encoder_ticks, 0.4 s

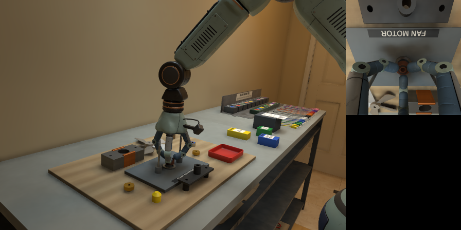R joints -16 32 102 -3 40 -42, 469 143 47, -1 0 -100, 49 87 0, 19, tips 0 -19 133, 15 8 133, -15 9 133. Torso joints 286. Base. Camera 44 697 353, 59 -77 -24, -78 -62 7
1861,2409,3207,2012,2501,1575,19,0,-19,133,15,8,133,-15,9,133,286,0,0,2048

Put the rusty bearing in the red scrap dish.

1870,2303,3195,2017,2619,1558,4,0,-14,130,8,5,128,-9,5,129,286,0,0,2048
